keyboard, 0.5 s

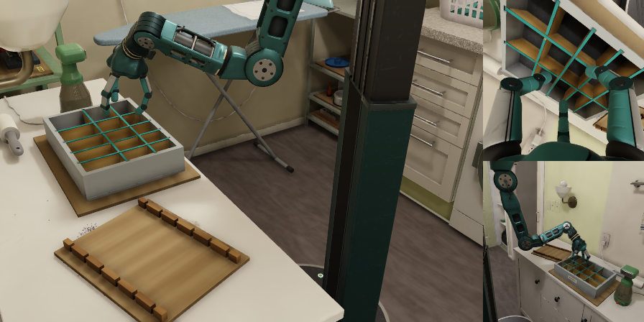R -310 538 1187, -31 95 3, 52 19 -83, 68, tips 0 -31 152, 43 25 155, -41 24 155. Base. Camera 689, 0 51 86, 100 0 0

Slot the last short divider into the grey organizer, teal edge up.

> d11 r36 s1 i1 j10 x22 index -3 -2 -1 middle 3 -1 -1
